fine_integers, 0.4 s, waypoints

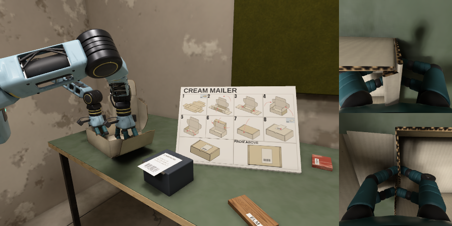R 483 -126 35, 0 0 -100, -1 100 0, 0, tips 19 0 128, 19 13 128, -19 7 106, -19 -7 106. L 461 119 -2, 1 4 -100, 0 100 4, 4, tips 19 6 106, 19 -15 106, -19 -15 107, -19 5 106. Base. Camera 90 -826 374, 66 71 -26, 73 -69 -4
48254,-12599,3456,-119,31403,24,0,1860,-9,12826,1857,1290,12796,-1857,685,10585,-1857,-650,10601,46122,11931,-228,-44,31323,555,416,1858,562,10629,1857,-1474,10558,-1857,-1523,10660,-1857,505,10590,0,0,0

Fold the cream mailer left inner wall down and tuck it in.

48454,-12567,3287,-100,31399,26,0,1849,1713,11771,1857,-568,11878,-1857,-213,9896,-1857,219,9880,46110,11974,-1072,-112,31360,978,0,1858,312,10580,1857,-1171,10453,-1857,-1105,10489,-1857,23,10406,1,-11,-7
